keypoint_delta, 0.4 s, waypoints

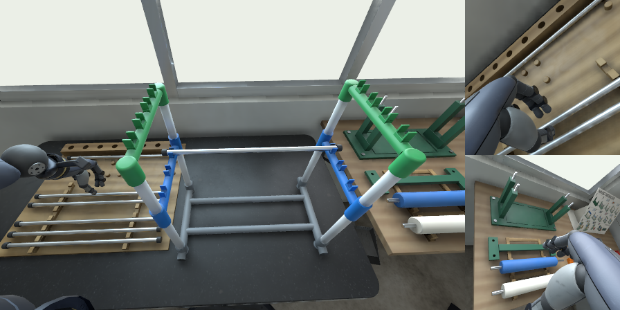R 470 267 208, 0 100 0, 56 0 83, 96, tips 15 -12 123, 21 106 124, 4 106 125, -13 107 122, -28 104 102. L -440 541 336, 1 98 -20, 3 -20 -98, 18, tips 15 -30 124, 23 -63 125, 6 -63 125, -10 -40 66, -21 -40 59. Base. Head 6 49. Camera 610, 0 75 66, 100 0 0

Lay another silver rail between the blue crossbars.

R500500500 L501540500500500503500499494t500500500i500500500m500500500r500500499l500500500 B500500500 E501500
